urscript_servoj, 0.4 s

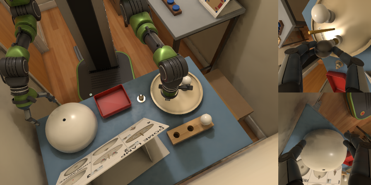R joints 0 -5 107 -11 -61 -143, 520 -213 83, 13 20 -97, -86 51 -1, 99, tips 0 -59 146, 12 58 147, -12 58 147. L joints 11 23 78 3 -96 149, 531 344 112, -54 19 -82, 77 -28 -57, 38, tips 0 28 144, 12 -27 146, -12 -28 146. Torso joints 659. Base. Camera 933 168 868, -46 5 -89, 20 98 -5
servoj([0.0009, -0.0834, 1.8673, -0.2002, -1.0690, -2.4932]) # right
rq_move(54) # right
set_thumb([0.000, -0.059, 0.146]) # right
set_index([0.012, 0.058, 0.147]) # right
set_middle([-0.012, 0.058, 0.147]) # right
servoj([0.1918, 0.4001, 1.3553, 0.0485, -1.6790, 2.6062]) # left
rq_move(178) # left
set_thumb([0.000, 0.028, 0.144]) # left
set_index([0.012, -0.027, 0.146]) # left
set_middle([-0.012, -0.028, 0.146]) # left
set_torso([0.659])
set_base([0.000, 0.000, 0.0000])

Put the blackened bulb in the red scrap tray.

rq_move(55) # right
servoj([0.1912, 0.3997, 1.3610, 0.0471, -1.6868, 2.6054]) # left
rq_move(208) # left
set_thumb([0.000, 0.001, 0.134]) # left
set_index([0.012, -0.006, 0.139]) # left
set_middle([-0.012, -0.006, 0.139]) # left
set_base([0.000, 0.000, -0.0006])
